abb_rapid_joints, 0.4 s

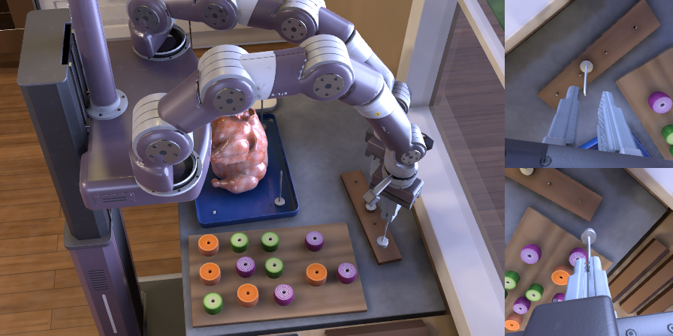R joints 1 48 25 73 0 33 -48, 523 -197 1015, 1 0 -100, 72 -69 0, 4. L joints -25 76 1 58 0 45 160, 547 -42 979, 0 -1 -100, -71 -70 0, 24. Torso joints 903. Base. Camera 120 -1040 2195, 8 65 -76, 99 -12 0
T_ROB_R: MoveAbsJ [1.0,47.8,25.1,73.5,0.4,33.0,-47.8], vmax, fine, tool0;
T_ROB_R: g_MoveTo 3.8;
T_ROB_L: MoveAbsJ [-25.3,75.6,1.2,57.6,0.3,45.2,159.9], vmax, fine, tool0;
T_ROB_L: g_MoveTo 23.8;
Set_torso [902.6];
Set_base [0.0,0.0,0.0];

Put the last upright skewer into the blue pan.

T_ROB_R: g_MoveTo 0.0;
T_ROB_L: MoveAbsJ [-24.9,78.4,1.6,55.7,-0.4,44.0,160.0], vmax, fine, tool0;
